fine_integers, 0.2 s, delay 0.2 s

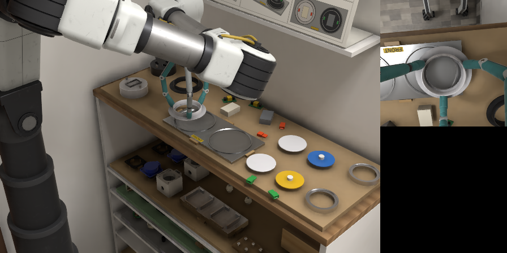R 468 -41 919, 0 0 -100, 58 82 0, 74, tips 0 -43 199, 38 22 199, -38 22 199. Base. Camera -375 -999 1688, 56 63 -55, 74 -67 -2
46835,-4096,91885,9538,29926,8,7421,0,-4339,19907,3763,2223,19904,-3763,2164,19924,0,0,0

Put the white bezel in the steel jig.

47115,-6846,91477,9533,29928,-47,5930,0,-3061,19760,2055,1230,19625,-2025,1105,19640,-1,12,0
